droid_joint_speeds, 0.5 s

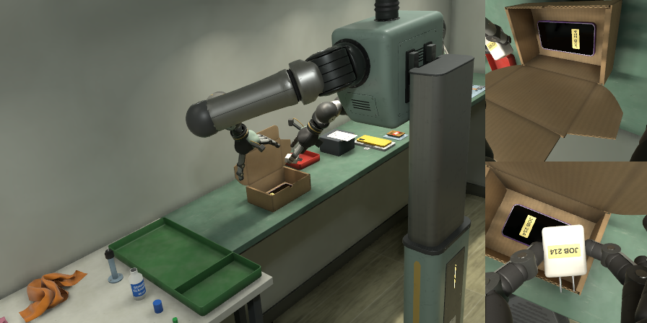R joints 13 31 -42 116 -33 -64 149, 510 -68 1000, 57 22 -79, 43 -90 5, 33, tips 0 -28 144, 23 77 145, 0 23 146, -23 78 145. L joints 68 48 -85 102 -56 -1 41, 520 107 1049, 8 -50 -86, 15 86 -49, 126, tips 0 89 136, 23 -87 138, 0 -87 138, -23 -87 138. Torso joints 941. Base. Camera -737 1265 1798, 69 -60 -40, -69 -72 -11

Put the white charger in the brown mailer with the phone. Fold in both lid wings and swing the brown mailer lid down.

[0.41, -0.33, -0.69, -0.49, 0.64, -0.20, -0.04, 0.86, 0.000, 0.000, 0.000, 0.000, 0.000, 0.000, 0.000, 0.000, 0.000, 0.000, 0.000, 0.000, -0.09, 0.29, 0.09, -0.28, 0.25, 0.69, -0.53, 0.00, 0.000, 0.000, 0.000, 0.000, 0.000, 0.000, 0.000, 0.000, 0.000, 0.000, 0.000, 0.000, 0.001, 0.000, 0.000, 0.000]
